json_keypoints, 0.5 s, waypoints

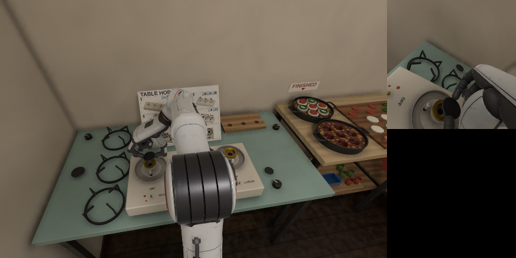R 553 111 139, -5 4 -100, 17 99 3, 25, tips 23 35 154, 24 98 156, 9 64 89, -15 61 79, -31 60 72. Base. Camera 11 35 762, 73 -15 -67, -20 -98 0
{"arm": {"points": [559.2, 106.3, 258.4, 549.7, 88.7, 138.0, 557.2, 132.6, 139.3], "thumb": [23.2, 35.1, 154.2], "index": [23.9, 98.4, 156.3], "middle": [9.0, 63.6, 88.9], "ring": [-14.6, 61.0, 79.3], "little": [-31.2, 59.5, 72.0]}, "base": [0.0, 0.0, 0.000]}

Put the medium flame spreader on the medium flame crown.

{"arm": {"points": [546.4, 98.9, 238.6, 542.1, 98.7, 117.8, 547.2, 127.8, 121.2], "thumb": [23.8, 43.6, 152.1], "index": [25.4, 89.1, 153.0], "middle": [9.0, 63.8, 89.7], "ring": [-15.0, 61.5, 79.0], "little": [-30.6, 59.5, 71.9]}, "base": [0.0, -0.3, 0.000]}
